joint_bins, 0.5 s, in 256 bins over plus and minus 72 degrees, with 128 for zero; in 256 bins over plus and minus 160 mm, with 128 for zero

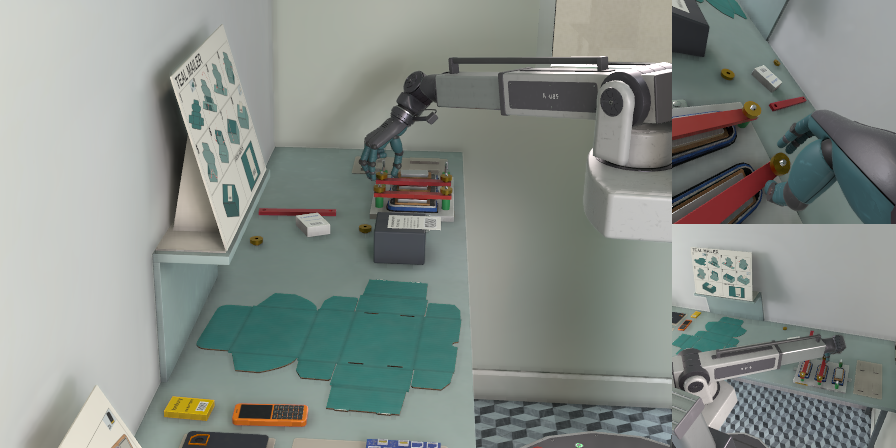R joints 44 79 209 38 -75 -88, 618 -392 68, 0 1 -100, 81 58 1, 47, tips 14 15 122, 23 77 123, 6 77 123, -9 31 78, -19 32 70. Torso joints 697. Base. Camera 249 2149 941, 17 -91 -37, -98 -19 0

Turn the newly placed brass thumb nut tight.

127 128 130 128 129 129 121 128 129 128 128 128 128 128 128 128 128 128 128 128 128 128 128 128 128 128
